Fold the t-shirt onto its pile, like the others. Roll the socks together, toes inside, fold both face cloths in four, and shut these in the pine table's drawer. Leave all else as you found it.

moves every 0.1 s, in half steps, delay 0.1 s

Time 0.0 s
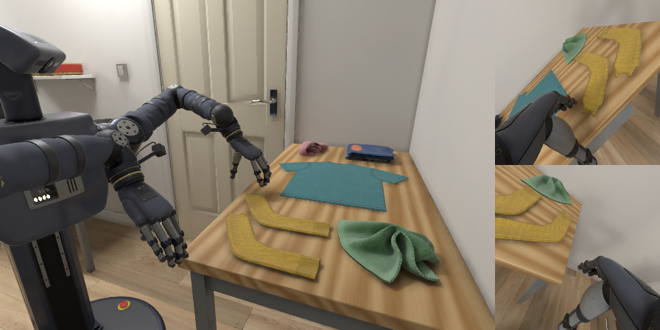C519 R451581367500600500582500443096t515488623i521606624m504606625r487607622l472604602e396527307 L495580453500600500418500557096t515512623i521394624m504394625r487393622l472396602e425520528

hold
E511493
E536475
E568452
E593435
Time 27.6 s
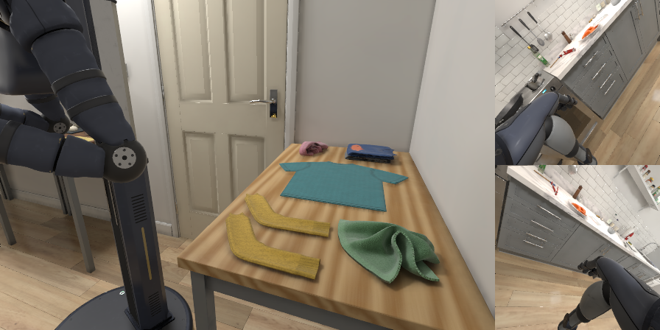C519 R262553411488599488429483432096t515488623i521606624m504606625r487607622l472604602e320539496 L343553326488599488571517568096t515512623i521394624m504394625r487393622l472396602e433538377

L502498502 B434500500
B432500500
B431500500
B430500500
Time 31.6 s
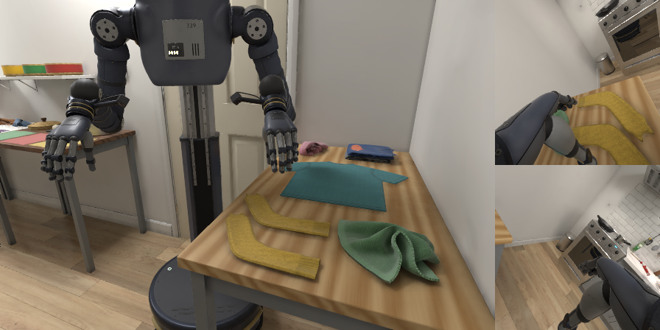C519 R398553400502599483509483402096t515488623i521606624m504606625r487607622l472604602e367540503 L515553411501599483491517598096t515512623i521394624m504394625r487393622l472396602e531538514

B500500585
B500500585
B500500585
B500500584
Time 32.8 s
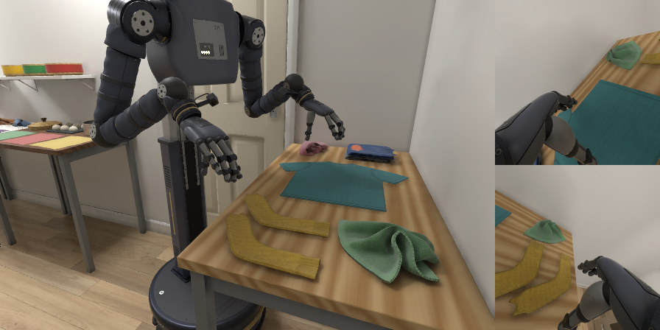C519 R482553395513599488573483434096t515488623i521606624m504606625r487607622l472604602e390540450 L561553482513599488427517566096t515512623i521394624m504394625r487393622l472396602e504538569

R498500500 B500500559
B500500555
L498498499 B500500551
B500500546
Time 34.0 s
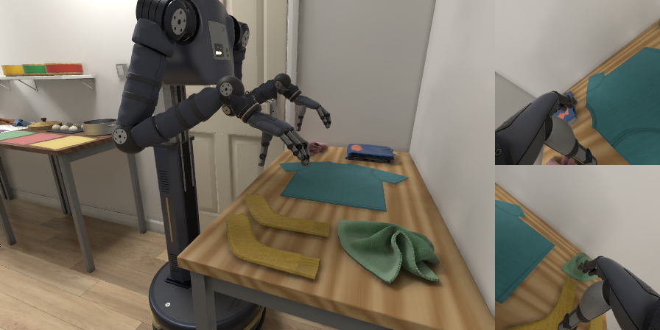C519 R519553415516599494592483464096t515488623i521606624m504606625r487607622l472604602e415539433 L562553524516599493408517536096t515512623i521394624m504394625r487393622l472396602e477538586

L500500500
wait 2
E499500
E486503
E459510
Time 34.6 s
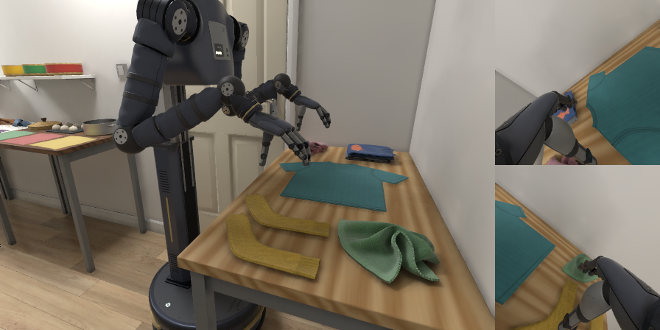C519 R519553415516599494592483464096t515488623i521606624m504606625r487607622l472604602e415539433 L562553524516599494408517536096t515512623i521394624m504394625r487393622l472396602e476538586

E425519
E397527
E381531
E383530
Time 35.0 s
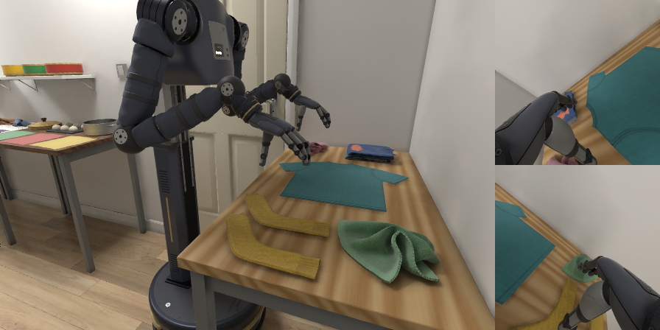C519 R519553415516599494592483464096t515488623i521606624m504606625r487607622l472604602e415539433 L562553524516599494408517536096t515512623i521394624m504394625r487393622l472396602e476538586

E403525
E437516
hold
hold
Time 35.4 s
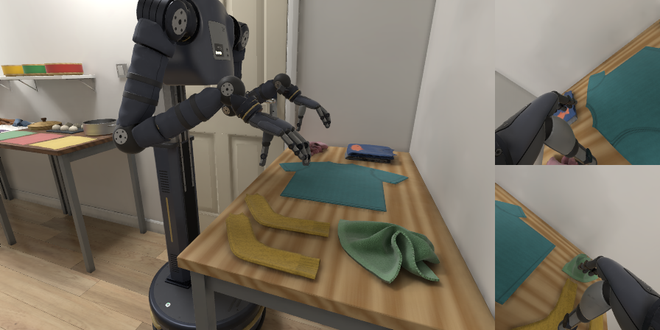C519 R519553415516599494592483464096t515488623i521606624m504606625r487607622l472604602e415539433 L562553524516599494408517536096t515512623i521394624m504394625r487393622l472396602e476538586

hold
hold
hold
hold
R507512519501500504500t500502501i500498501m500497500r500498500l500498501 L485512494501500504500t500498501i500502501m500502500r500503500l500502501
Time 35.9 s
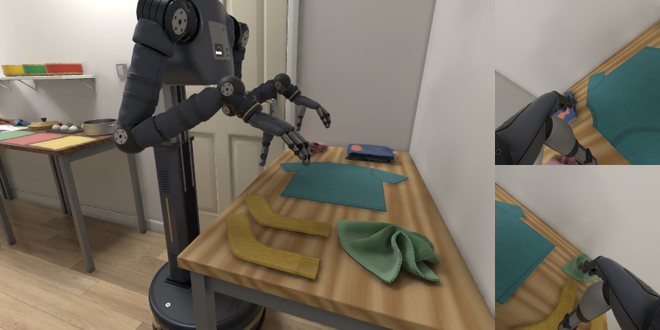C519 R519553415516599494592483464096t515488623i521606624m504606625r487607622l472604602e415539433 L562553524516599494408517536096t515512623i521394624m504394625r487393622l472396602e476538586

R512524536503500506500t500504501m500499500r500494500l500496502 L467526487503500506500t500496501m500501500r500506500l500504502
R515530542503500506500t500515503i500492502m500496500 L463530484503500506500t500485503i500507502m500504500
R515530542503500508500t500505501i500494501m500493500r500495500l500497502 L462530482503500508500t500495501i500506501m500507500r500505500l500503502
R513528540503500508500t500505500i500494500m500490500r500495500l500495503e516506511 L462530482503500508500t500495500i500506500m500511500r500505500l500505503
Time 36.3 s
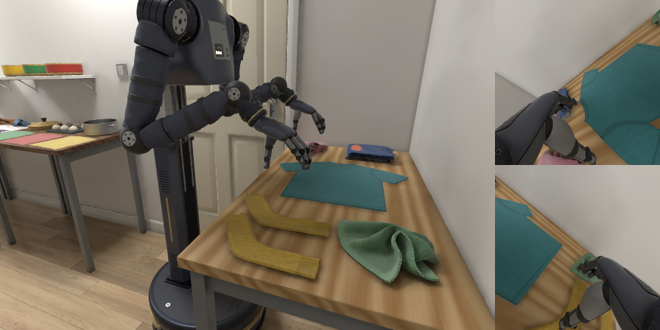C519 R522558422512599496592487464091t515496625i521600626m504604625r488601622l472601604e418541437 L556558521512599495408513536091t515504625i521399626m504396625r488399622l472399604e471538584

R513528540503500506500t500501499i500494499r500491500e513502492 L462530482503500508500t500499499i500507499m500508500r500509500
R513530540501500508500i500497499m500495500r500495500l501493503e513502484 L462530482501500508500i500503499m500505500r500505500l500507503
R513530540501500508500t500506500i500493500m500495500r500493500l501494502e520504486 L462530482501502508500t500494500i500507500m500505500r500508500l500506502
R515530542503500506500t500504500i500494500m500495500r500495500l500497501e520506501 L465530484503502506500t500496500i500506500m500505500l500505502
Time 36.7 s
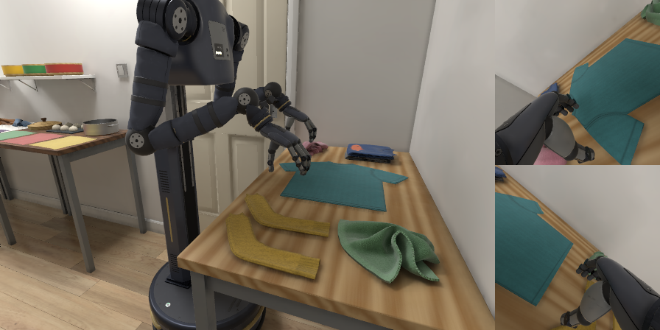C519 R524564431506600497593493463080t515499624i521594625m504594625r488594622l472594607e422542438 L547565517506600497407507537080t515501625i521406625m504406625r488406622l472406607e465538581

R515530542503500506500t500508500i500490500m500492500r500491500l500495501e520506501 L465530484503500506500t500492500i500510500m500509500r500509500l500506501
R515528542503500508500t500510500i500495500m500495500r500495500l500493501e525502492 L463530484503500508500t500490500i500505500m500505500r500505500l500507501
R513530540503500508500t500511500i500494500m500492500r500495500l500492501e524502488 L465528486503500508500t500489500i500506500m500505500r500505500l500506500e488494500
R508528525t500504500i500494500m500495500r500495500l500494500e513502494 L478526490t500497500i500506500m500505500r500505500l500505500e495496509
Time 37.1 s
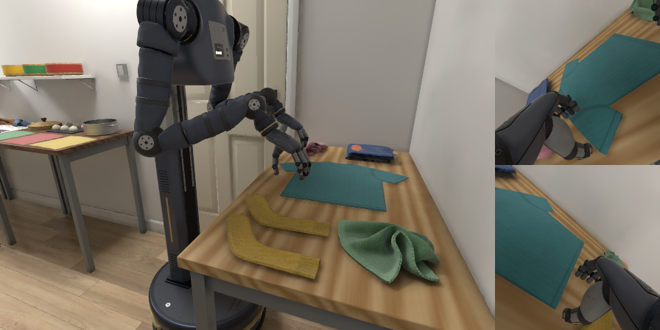C519 R527571441501600499593499463062t515509625i521585625m504587625r488586622l473586609e427543437 L539571514501600500407501537062t515491625i521415625m504414625r488415622l472414609e459537579

R504524510t500503500m500495500r500495500l500495500 L491524495t500497500m500505500r500505500l500505500
R501522504t500503500i500495500m500495500r500495500l500496500 L496522499t500497500i500505500m500505500r500505500l500505500
R501522504i500495500m500495500r500495500l500495500 L498522498i500505500m500505500r500505500l500506500
R503522504t500504500i500495500m500495500r500495500l500496500 L498522498t500496500i500505500m500505500r500505500
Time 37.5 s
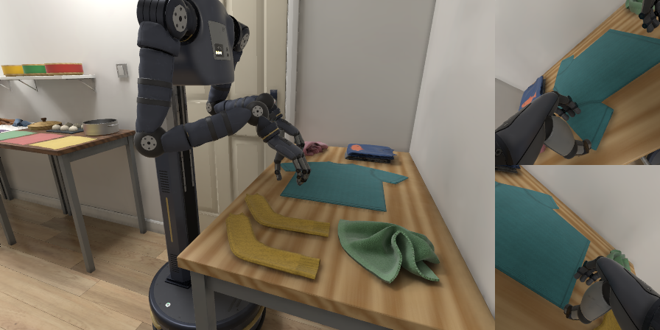C519 R528577443500600500593500463050t515514625i521578625m504580625r488580622l472580609e428543436 L536576513500600500407500537051t515486625i521422625m504420625r488421622l472420609e458537580

R503522504t500504500i500495500m500495500r500495500l500495500 L498522498t500496500i500505500m500505500r500505500l500505500
R501522504t500504500i500496500m500495500r500495500 L498524498t500496500i500504500m500505500r500505500
R501520504t500504500i500497500m500495500r500496500 L498522498t500495500i500503500m500505500
R501512504t500504500l500499500 L498512500t500495500
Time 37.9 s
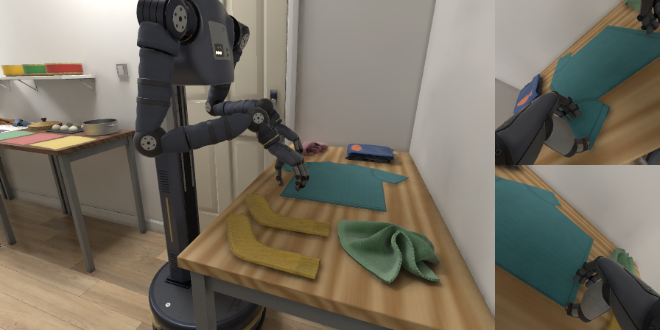C519 R528582444500600500593500463040t515518625i521572625m504574625r488574622l472575609e427543437 L536582512500600500407500537040t515482625i521428625m504426625r488427622l472426609e457536579

Rt500507499i500497500 Lt500493499i500504500
Rt501514497i500492499m500497499 L500500500t501486497i500508499m500504499
Rt500503500i500499500m500499500 Lt499500500i500499500m500501500
Rt500497500i500502500m500501500 Li500497500
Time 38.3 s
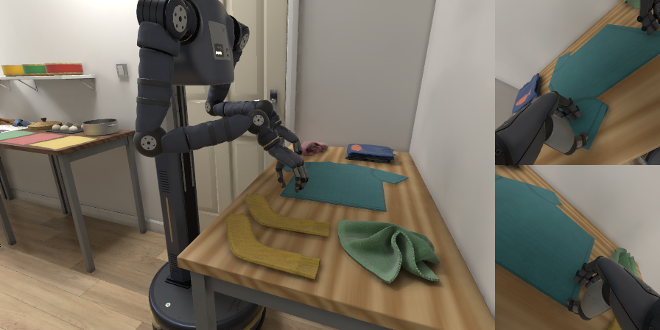C519 R529583445500600500593500463026t516528623i521567625m504570625r488572622l472574609e427543438 L536583512500600500407500537025t516472623i521433625m504430625r488428622l472426609e457536579

Lt499507501m500498500
Rm500501500 Lm500499500
hold
hold
R500506498 L500504500
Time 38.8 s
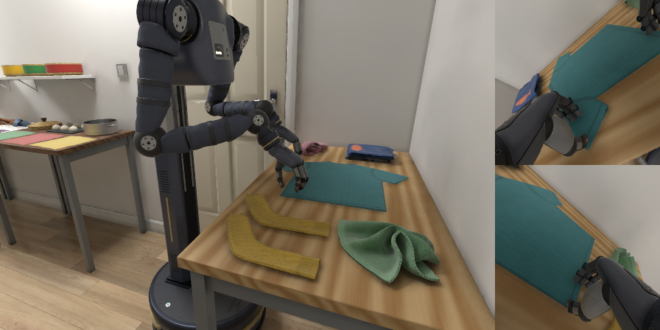C519 R529582445500600500593500463034t515522624i521571625m504572625r488572622l472574609e427543438 L536583512500600500407500537034t515478624i521429625m504429625r488428622l472426609e457536579

R500510498500502498500 L500510500498500498500
R500512498499502496500 L500512500497500496500
R500512500499500496500 L500512500
hold
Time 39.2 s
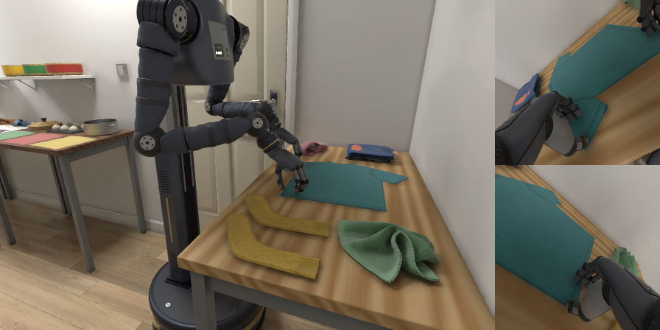C519 R529585444502600500593498462034t515522624i521571625m504572625r488572622l472574609e426543438 L536585512502600499407502537034t515478624i521429625m504429625r488428622l472426609e456536580

L502502500
R500500500
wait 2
R500502500 L500502500
R500504500 L500504500
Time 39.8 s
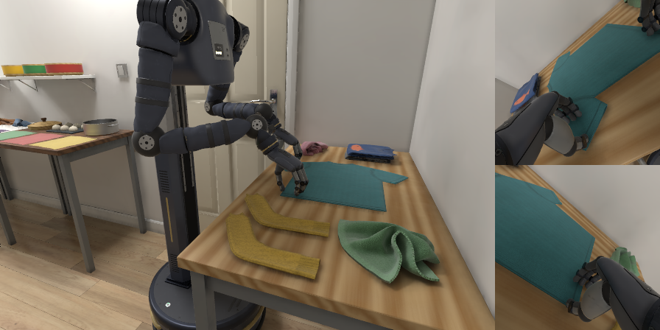C519 R529585444502600499593498463034t515522624i521571625m504572625r488572622l472574609e426543438 L536585512502600499407502537034t515478624i521429625m504429625r488428622l472426609e456536580

L500504500
R500502500 L500506500
R500504500 L500506500
R500506500 L500506500
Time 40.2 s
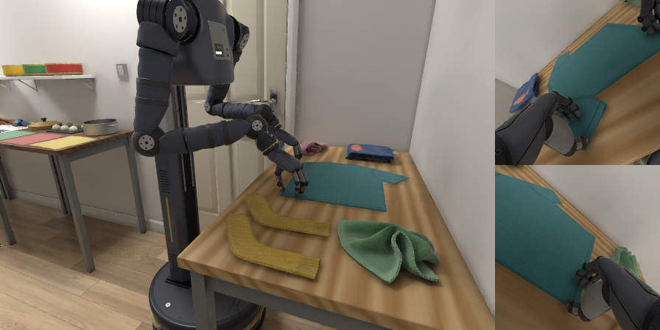C519 R529586444502600499593498463034t515522624i521571625m504572625r488572622l472574609e426543438 L536586512502600499407502537034t515478624i521429625m504429625r488428622l472426609e456536580

R500506500 L500506500
R500508500
R500508498
R500508498t500500501
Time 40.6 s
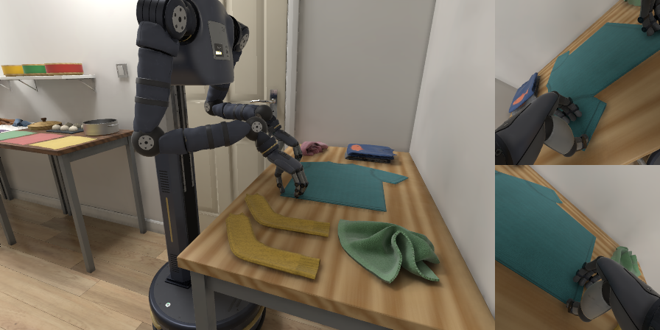C519 R529587444503600499593497463034t515522624i521571625m504571625r488572622l472574609e425543438 L536587512502600499407502537034t514478624i521429625m504429625r488428622l472426609e456536579

R500508500t500502500i500499500r500494500l500494500 Lt501500501
Rt500507500i500497500m500499500 L500506500
Rt501509499i500496500m500498500
Rt501508499
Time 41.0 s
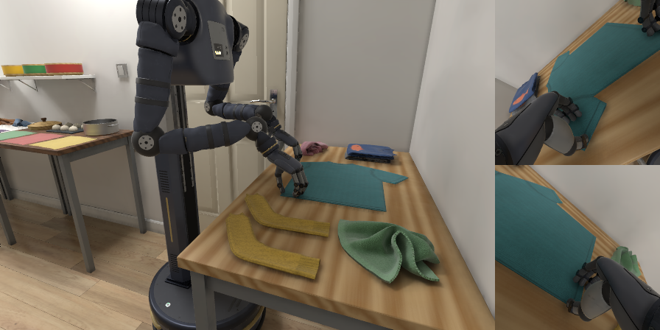C519 R529587444502600500593498463031t515524624i521569625m504571625r488567622l472569609e426543438 L536587512502600499407502537034t514478624i521429625m504429625r488428622l472426609e456536579

Rt500504500m500498500r500498500l500498500
Rt499500500m500498500r500497500l500497500 Lt502500500
Rt500498500
Rt500498500r500498500l500498500 Lt501498500i500502500m500502500r500502500l500502500
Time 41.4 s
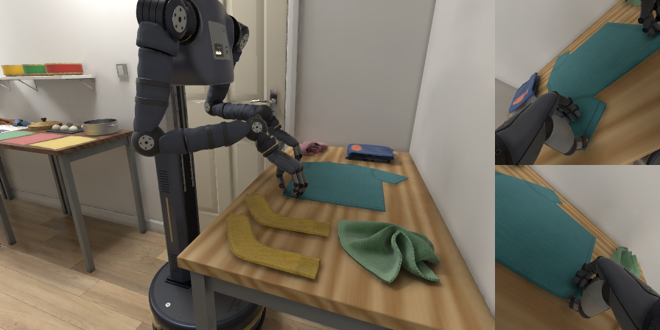C519 R529587444503600499593497463023t516530623i521567625m504569625r488564622l472566609e426543438 L536587512502600499407502537034t515478625i521429625m504429625r488428622l472426609e457536579

R500506498t500497501r500501500l500501500 L502506500t501492499i500503500m500501500r500506500l500505500
R500508498t499496501i500501500m500501500r500503500l500503500 Lt502483496i500507499m500503499l500505500
R502508498t500502500i500498500m500500501r499500500l501500500 L502506498t503472492i500512497m500506498l500504500
Rt500509498i500495499m500498500r500499500 L504504497t503471489i500515496m500509498r500503500l500503500
R502508498t501519495i500490498m500495499l500498500 Lt502479491i500513496m500508498r500503500l500503500
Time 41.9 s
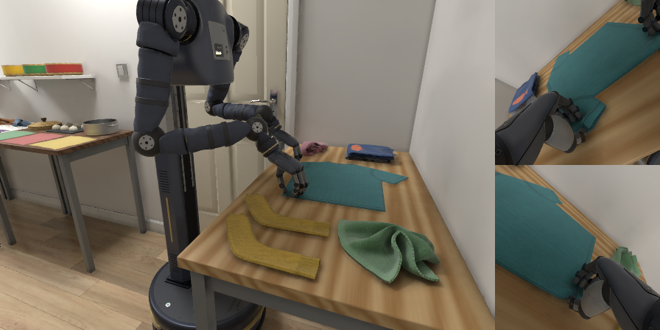C519 R529587444503600500593497463024t515529623i521567625m504568625r488565622l472567609e426543438 L536587512502600499407502537014t516463621i521435624m504432624r488434622l473431609e457536579

Rt503528489i500485495m500492497r500498500l500498500 L502504500t501488495i499510497m500507499r500504500l500505500
R500506498t503524490i499486495m500492498r500497500l500497500 L502504500t501491496r500504500l500505500
R500506500i499489496r500497500l500497500 L502504500t501490496i499512497m500504500r500504500l500504500
R502506500i499488496m500494499r500497500l500497500 Lt502489495i500513496m500504499r500504500l500503500
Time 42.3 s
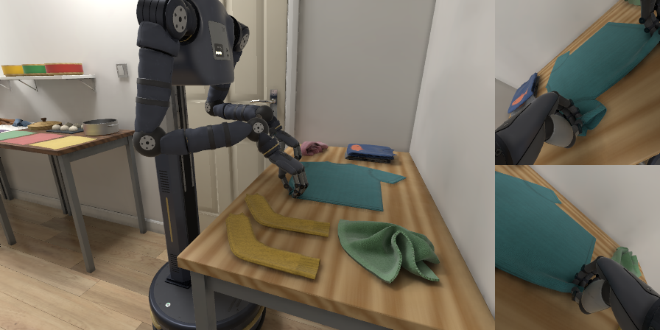C519 R530587444503600499593497463001t517545619i521559623m504562623r487562622l473564609e426543438 L537587512502600499407502537000t516451618i520439624m504441623r488438622l473436609e457536579

R502506498t502517492i500487496r500497500l500497500 L504506499t502488495i500513496l500503500
R504506497i500486495m500494498r500497500 Lt502486494i500515495m500504499r500503500l500503500
R504508497t502519491i500485495m500493498l500498500 L504506499m500504499
Rr500498500l500498500 L504506499t502485493i499515495m500505499r500502500l500502500
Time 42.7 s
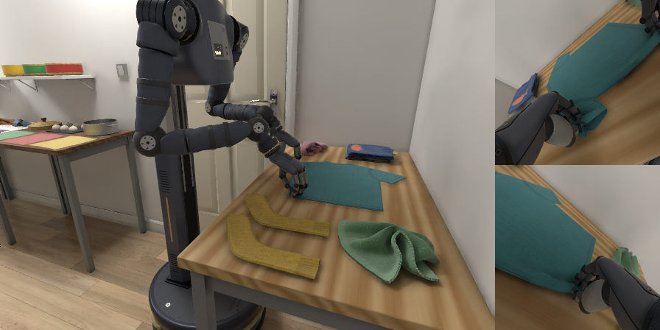C519 R530587444503600499593497463000t516544620i521559624m504561624r487559622l472561609e427543438 L537587512502600499407503537000t516451618i521440624m504443623r488442622l473440609e457537579

R502508498 L504506499t502484492i498516495r500502500l500502500
R504508497t502520490i499485494m501493497r500498500l500498500 L504506497i498516494m501505498r500502500l500502500
R504506497t502521490m501492497 L506506499t503483491m501506498r500502500l500502500
Lt503482491i499517494
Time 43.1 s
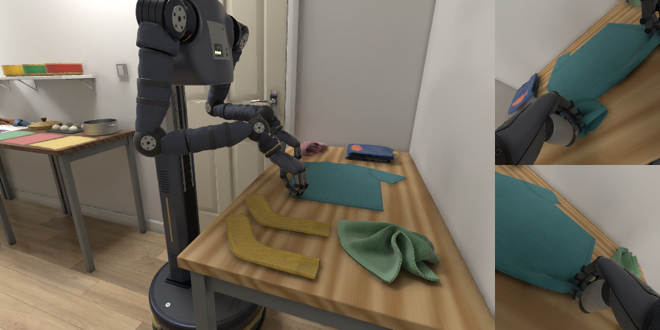C519 R531587444503600499593497463000t517544620i521559624m504560624r487557622l472559609e427543438 L538587511502600498407503537000t516452619i521441625m504444623r488444622l473442609e458537578

Ri499484494
Rr500499500l500499500 Lr500501500l500501500
Lt503481490i499518493m500506497r500502500
Rt502521489i500483493 Lm500507497l500502500
Rm500491497 Lt503480490
hold
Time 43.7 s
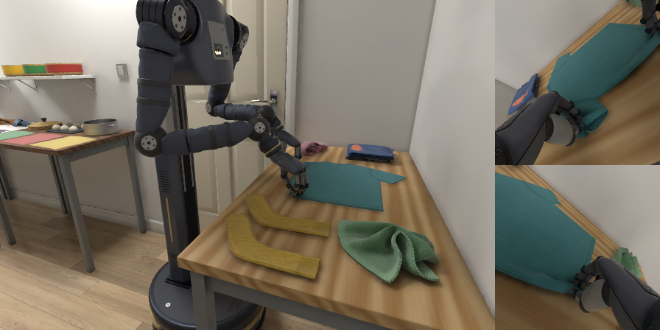C519 R531587444503600499593497463000t517544621i521559625m504560624r488555622l472557609e428543438 L538587511502600498407503537000t516452620i521441625m504444624r488447622l473445609e458537578

R500508498t502522489
Rr500499500l500499500
hold
Ri497483493 Lt503480489
Li498519492
hold
Ri500482493
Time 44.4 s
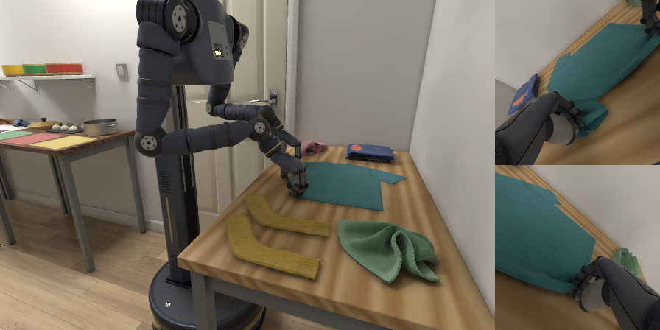C519 R531587444503600500593497463000t516544621i520559625m504559625r488554622l472556609e428543438 L538587511502600498407503537000t516451620i521441626m504444624r488447622l473445609e458537578

L500508500
Rt503523488
hold
R500506500i499482493 L502504502
R502502500501500504500 L502488500503500504500
R502496500501500508500m501491496r500499500l500499500 L506472499505500505500e525506506
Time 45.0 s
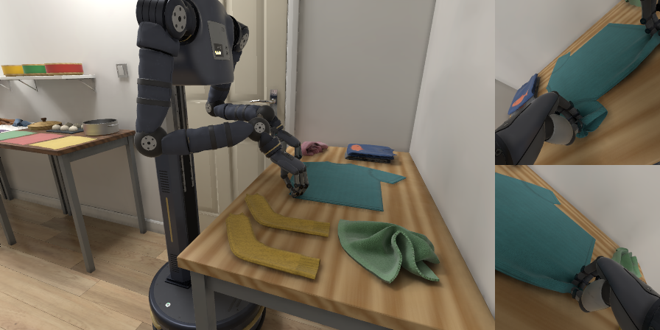C519 R531587443503600499593497463000t517544621i521559625m503559625r488554622l472556609e428543438 L538587511502600498407503537000t515451620i519440625m504445624r488447622l473445609e458537578

R504490497502500510500e518500489 L511462494503502508500e537510504
R506486497503500508500i499481493e521500478 L517460493503500508500e535512492
R506486497503500506500e522498476 L521460490503500506500e538514483
R508486497503500506500e523498478 L524462488503500506500e551514487
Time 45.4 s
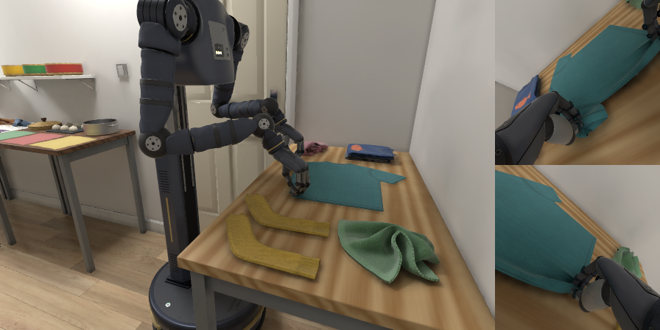C519 R532585443497600501593503463000t516544621i520559625m504559625r488553622l472555609e431544435 L541580511498600501407497537000t515451620i519440625m504445624r488447622l473445609e465539578

R510486496503500508500t503525487i500481492m501490496r500499500l500499500 L528466487503500508500e556514484
R510486496501500508500 L534470488503500508500
R511488494501500508500 L538472485501500508500
R511490494503500506500 L540474483501500508500
